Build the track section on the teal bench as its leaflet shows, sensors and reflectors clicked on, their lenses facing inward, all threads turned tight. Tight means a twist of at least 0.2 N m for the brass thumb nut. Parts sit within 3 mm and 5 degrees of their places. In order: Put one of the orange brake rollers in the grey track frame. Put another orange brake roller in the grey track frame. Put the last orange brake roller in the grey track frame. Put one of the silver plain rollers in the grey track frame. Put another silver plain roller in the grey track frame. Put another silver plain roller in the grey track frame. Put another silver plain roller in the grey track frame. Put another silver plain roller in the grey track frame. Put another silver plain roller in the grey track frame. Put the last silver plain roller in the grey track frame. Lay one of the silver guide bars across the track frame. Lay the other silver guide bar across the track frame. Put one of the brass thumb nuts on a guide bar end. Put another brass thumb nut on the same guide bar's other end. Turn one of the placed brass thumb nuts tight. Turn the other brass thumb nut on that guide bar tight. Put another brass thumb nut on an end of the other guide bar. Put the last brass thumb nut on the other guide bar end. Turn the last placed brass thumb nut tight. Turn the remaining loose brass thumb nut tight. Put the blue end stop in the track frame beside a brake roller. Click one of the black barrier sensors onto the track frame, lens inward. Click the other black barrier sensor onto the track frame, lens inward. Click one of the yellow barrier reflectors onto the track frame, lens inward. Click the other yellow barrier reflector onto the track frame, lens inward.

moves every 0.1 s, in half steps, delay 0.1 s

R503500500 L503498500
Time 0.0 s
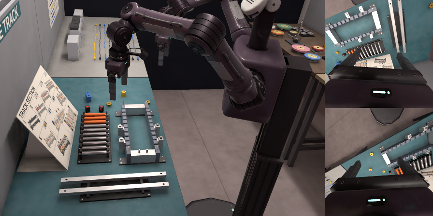C532 R512650594500600500477500403110e578571632 L470642499500600500477500403110e534569457

R503504508500494500500 L503506505500510500500
R503512522500484500460 L506518515500524500460
R505528545500464500460 L507536534500548500460
R506546571500444500460 L508556553500578500460
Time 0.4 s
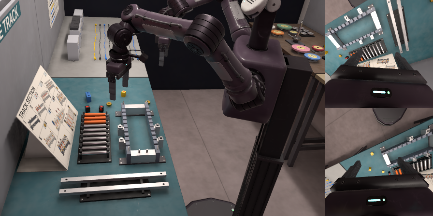C532 R512653599500600500491500400102e579572634 L470647502500600500458500409083e533570459

R506558591500430500460 L508568567500598500460
R505562601500422500460 L510576574500606500460e456534531
R507562600501422502467e513538540 L511578575501608502460e448548530
R506558591501426502500e508550543 L511580571501610502468e449552536
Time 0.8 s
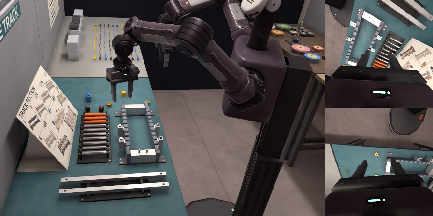C532 R513665618500600500539500408069e582576640 L472661516501600500410500456047e527573463

R506546571500440500500e503544532 L511578571501610502500e453552545
R505530548501460502500e499534523 L511578571501610502500e460548555
R503514522501478502500e496522512 L511578571500610500500e465548561
R503502505 L512578570502610499500
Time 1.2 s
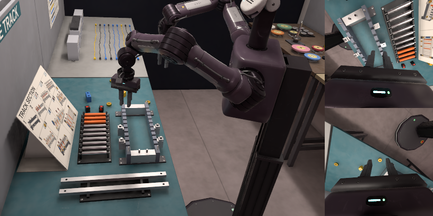C532 R514674633500600499572500431040e585587649 L474681535500600499412500548022e516587476

L510580569503610500500e479546571
L510578569501610502500e482554572
L508576567501608502500e485560572
L509572565501602502500e492558572
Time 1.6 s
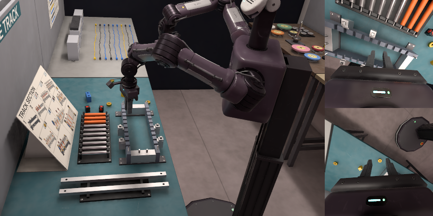C532 R514674633500600500573500431040e585587649 L476699551500600500477500597022e512597491

L507558551501582502500e497552558
L506536533500554500500e500540542
L503516515501528502500e502518523
L502504503501510502500
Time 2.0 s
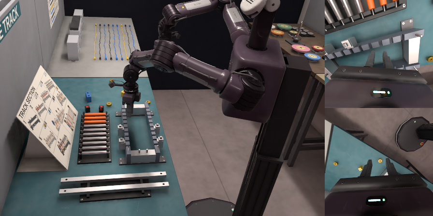C532 R514674633500600500573500431040e585587649 L477708560500600499522501598022e512605500

L502500496
L502498496502500499500
hold
hold
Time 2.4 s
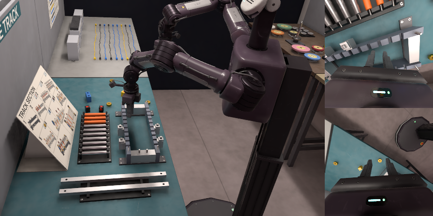C532 R514674633500600500573500431040e585587649 L477708559500600500523500597022e512605500

hold
hold
R504496495 L504498495
hold
L504498495
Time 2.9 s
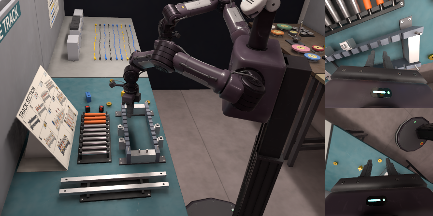C532 R514674632500600500573500431040e585587649 L477708559500600500523500597022e512605500

R503498498
hold
hold
B503495504
B510487512
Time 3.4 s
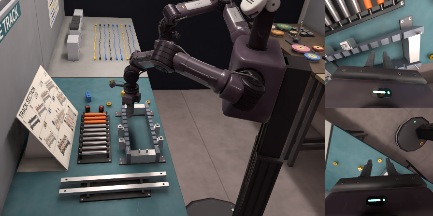C532 R514674632500600500573500431040e585587649 L477708559500600500523500597022e512605500

B517478520
B523469527
B529462533
B534457539
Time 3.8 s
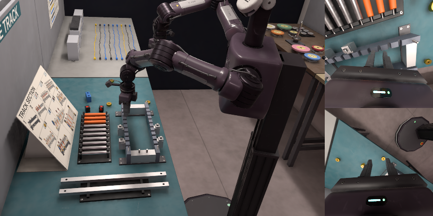C532 R504674636500600500576500435040e574587658 L471708561500600500517499598022e509605505

B537453543
B539450546
B540449546
B540450546
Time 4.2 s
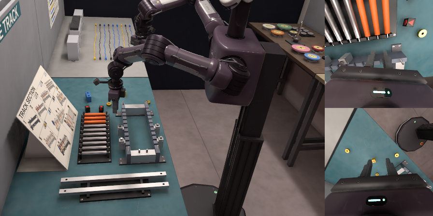C532 R476674647500600499585500447040e538587679 L454708567500600500503500600022e499605518

B537452544
B534456540
B530461535
B525467529
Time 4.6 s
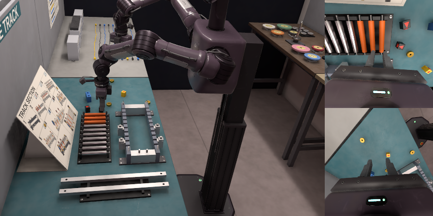C532 R450674652500600499591500459040e509587692 L439709570500600500490500599022e491604526

B519475523
B512484515
B505493507
L507496495
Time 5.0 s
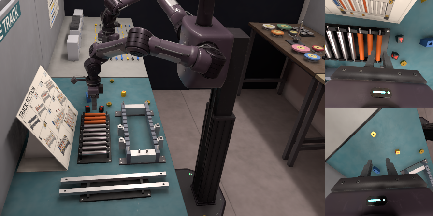C532 R438674653500600499593500464040e498587695 L432709571501600500484500599022e487604528

hold
hold
hold
hold
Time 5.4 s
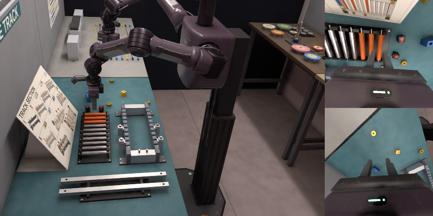C532 R438674652500600500594500465040e497587695 L433708570500600500484500599022e487605529

hold
hold
hold
hold
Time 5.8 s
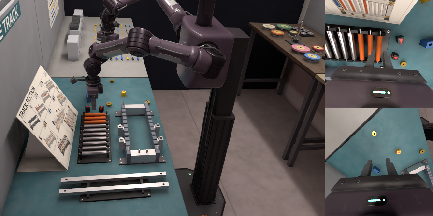C532 R437674652500600499594500465040e497587695 L432708570500600500484500599022e487605529

L507508500
L508520501
L506522501
L504518499
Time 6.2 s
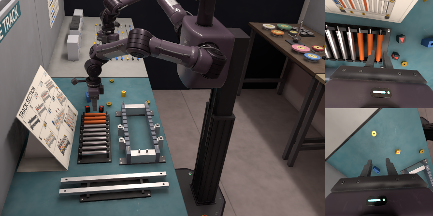C532 R438674652500600499594500465040e497587695 L433710571500600500484500599022e487606529

L503510498
L503504498
hold
Le497514500
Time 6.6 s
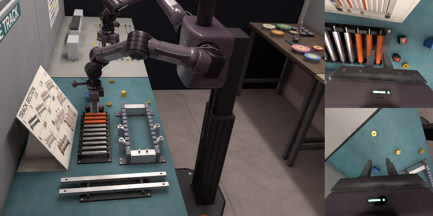C532 R438674652500600500594500465040e497587695 L433713571500600500483500599022e486607529

hold
hold
L503498498
hold
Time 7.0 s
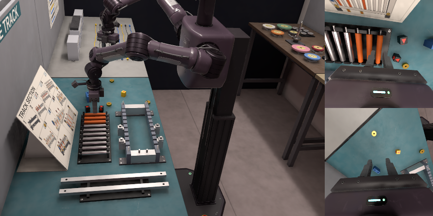C532 R438674652500600499594500465040e497587695 L433713571500600500484500599022e486609528

L503502498
L503516498
L502532499498500501500
L500532497
L502524499501500502478
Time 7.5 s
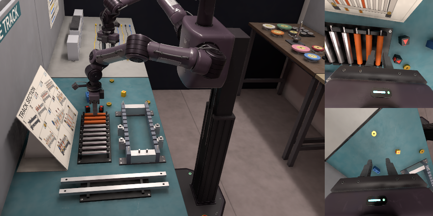C532 R438674652500600500594500465040e497587695 L433718571500600499483501599022e485612530

L504514499
hold
L503500498
hold
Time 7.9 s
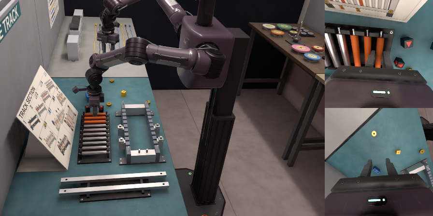C532 R438674652500600500594500465040e497587695 L433721571500600500483500599017e485614529

hold
hold
hold
L503484498
L505466497
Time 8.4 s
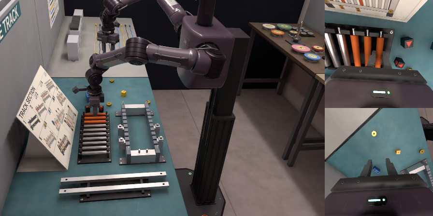C532 R438674652500600499594500465040e497587695 L433720571500600500483500599017e485613529

L520442491
L539430482
L564442472
L586468462
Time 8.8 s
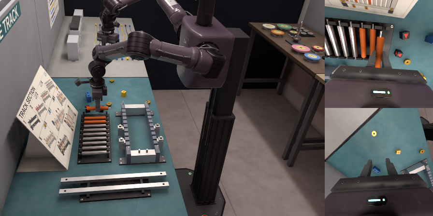C532 R438674652500600499594500465040e497587695 L438708568499600500483500599017e488606523

L594486460
L596496459499500498500
L596500459
L596500459
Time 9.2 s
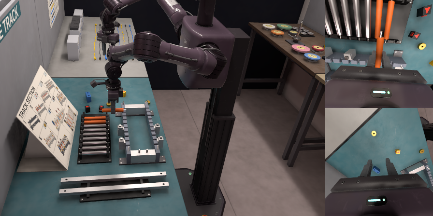C532 R438674652500600500594500465040e497587695 L459706560499600500484500599017e494600507

L596498459
L594498460e538494449
L587500463e537492455
L574502470
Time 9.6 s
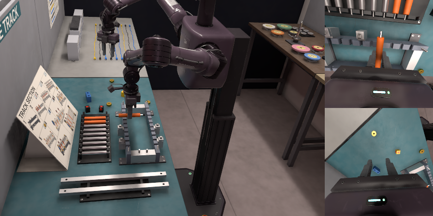C532 R438674652500600499594500465040e497587695 L479706551499600500484500599017e503599493

L548510481
L523516491
L509514496
hold
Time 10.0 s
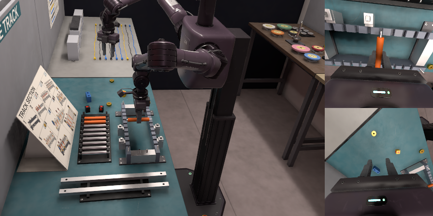C532 R438674652500600500594500465040e497587695 L488709547500600500483500599017e507600488

L502500499
hold
hold
hold
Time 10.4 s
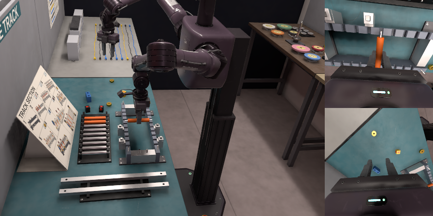C532 R438674652500600500594500465040e497587695 L488709547500600500483500599017e507600488

hold
hold
hold
L501500502
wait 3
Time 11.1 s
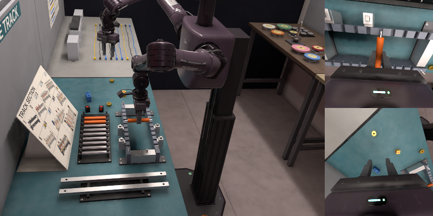C532 R438674652500600500594500465040e497587695 L487709548500600500484500599017e506600488

L502518499
L502536499502500499510e487532499
L503532500502500499505e490530497
L502516499
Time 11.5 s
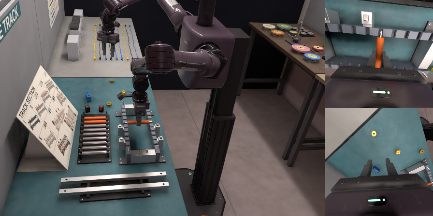C532 R438674652500600500594500465040e497587695 L487714548501600500484500599017e505605488

hold
hold
hold
hold
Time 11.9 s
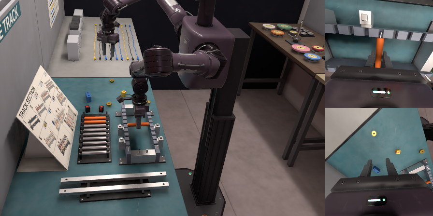C532 R438674652500600500594500465040e497587695 L487715548500600500483500599022e505605488

hold
hold
L504482499
L498464501
L476450507
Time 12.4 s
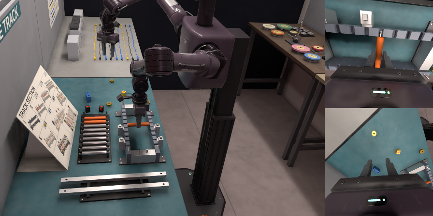C532 R438674652500600500594500465040e497587695 L487711548500600500483500599022e506603487

L449446514
L422470521
L405500528
L399514530e452510563
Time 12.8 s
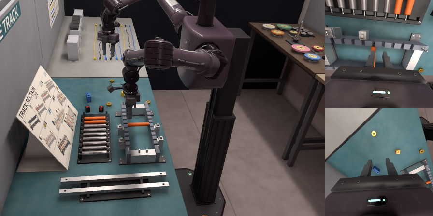C532 R438674652500600500594500465040e497587695 L471705552501600500483500599022e501601494

L396514529e454510567
L398512528
L402512528
L408512526
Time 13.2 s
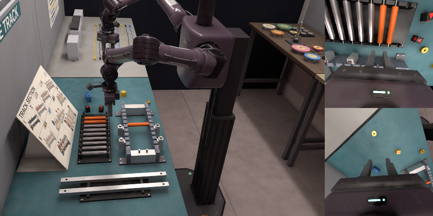C532 R438674652500600500594500465040e497587695 L447709559501600500483500599022e492604510

L417514522
L444518515
L472520505
L492514499
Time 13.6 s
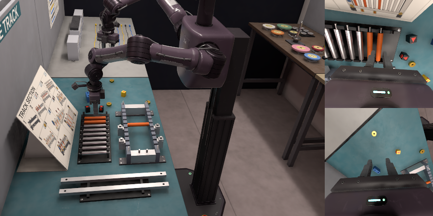C532 R438674652500600499594500465040e497587695 L434713563501600500483500599022e487609521

L500506497
hold
L504500499
hold
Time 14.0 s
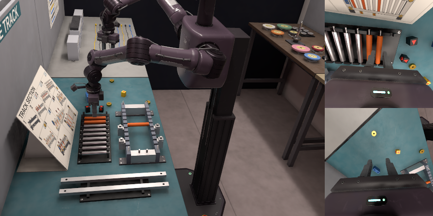C532 R438674652500600500594500465040e497587695 L434714563500600500483500599022e487610521

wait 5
L503498498
hold
hold
L503516498
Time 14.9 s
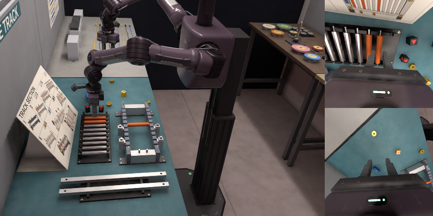C532 R438674652500600500594500465040e497587695 L434714563500600500483500599022e487610521

L503532498500498503500
L503532498
L503524498500500500478
L503514498
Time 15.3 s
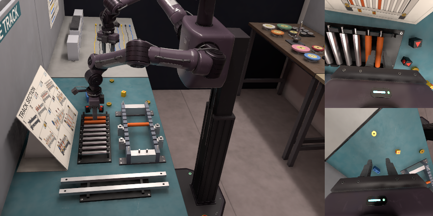C532 R438674652500600500594500465040e497587695 L434720563500600500483500598022e486614521

L503506498
hold
hold
hold
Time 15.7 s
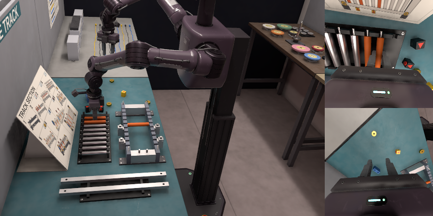C532 R438674652500600499594500465040e497587695 L434721563500600500483500599017e486615522

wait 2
L503486498
L507466495
L519440489e512458482
L537426479
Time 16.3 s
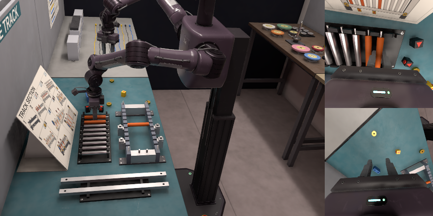C532 R437674652500600500594500465040e497587695 L435716562500600500483500599017e488609519

L558438461
L578460447
L586478442
L588488441
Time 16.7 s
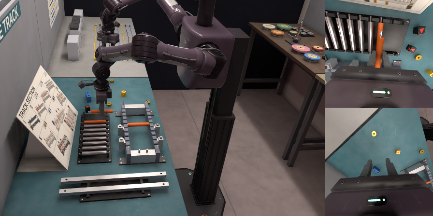C532 R438674652500600499594500465040e497587695 L448705553499600500483500599017e496601502

L588492441
L589490442e556486434
L589490442e561488437
L589490442e567496436
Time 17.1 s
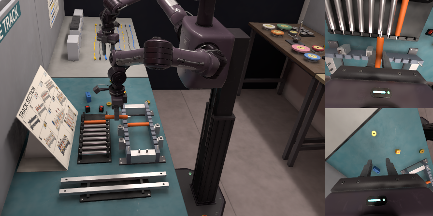C532 R438674652500600499594500465040e497587695 L465703542499600500483500599017e506599490

L589490442e573506437
L586494442e578528433
L573510451e567538446
L557528462
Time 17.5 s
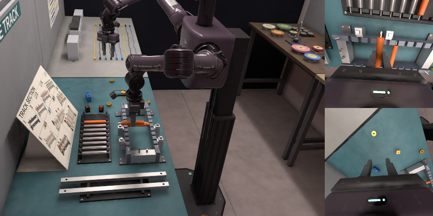C532 R438674652500600499594500465040e497587695 L486701528499600500483499599017e527603471

L532532480e521532481
L513528494e500530493
L502518499e493520497
L500508500
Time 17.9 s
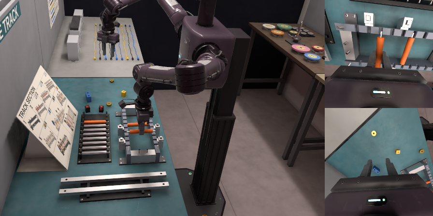C532 R438674652500600500594500465040e497587695 L492708524500600500483500599017e530609468

hold
hold
hold
hold
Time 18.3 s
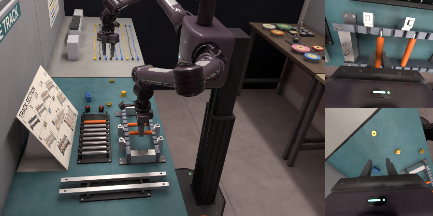C532 R438674652500600500594500465040e497587695 L492709524500600500483500599017e530609468

hold
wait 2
L502498503
hold
hold
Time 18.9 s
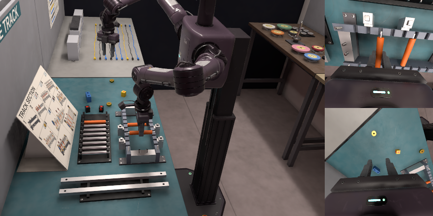C532 R438674652500600500594500465040e497587695 L491709524500600500483500599017e529609469

hold
L502518499
L500536497500500500510
L500532497500500500505
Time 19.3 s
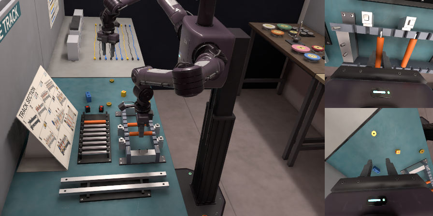C532 R438674652500600500594500465040e497587695 L491712524500600500483500599017e529610469

L502516499
L501506502
hold
hold
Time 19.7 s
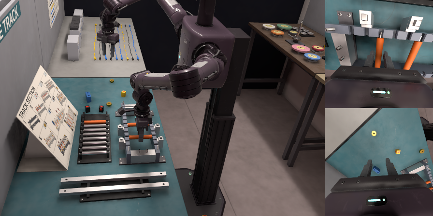C532 R438674652500600500594500465040e497587695 L491715524500600500483500599022e527612469

hold
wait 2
L503482500
L498462504
L476446515
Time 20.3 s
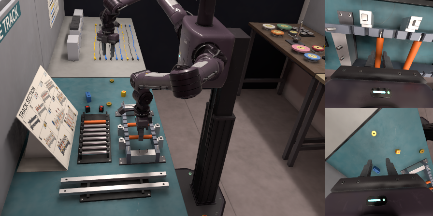C532 R438674652500600500594500465040e497587695 L491712524500600500483500598022e528610469

L452442529
L428462541
L413488549
L408502553
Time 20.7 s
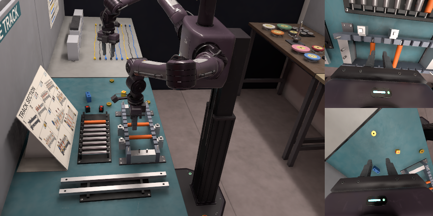C532 R438674652500600500594500465040e497587695 L479703531500600500483500599022e516606477

L409504555
L410502553
L409500552
L409502552
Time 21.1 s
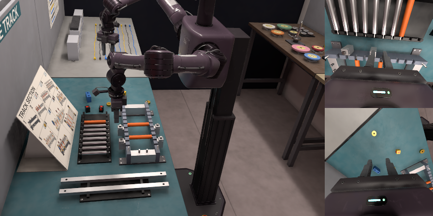C532 R438674652500600500594500465040e497587695 L457704543501600500483500599022e500606493

L411506551500502503500e446508587
L421518544
L438532534
L465536517501500502500
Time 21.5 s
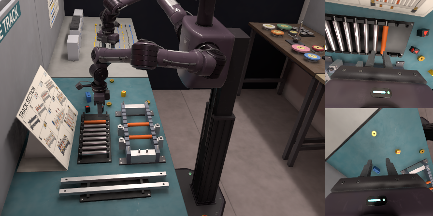C532 R438674652500600500594500465040e497587695 L439707554500600499484501599022e490610510

L490532502
L499520496
L503510498
hold
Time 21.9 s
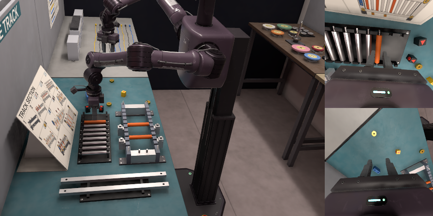C532 R438674652500600500594500465040e497587695 L435713555500600500484500599022e489613512

hold
L503498498
hold
hold
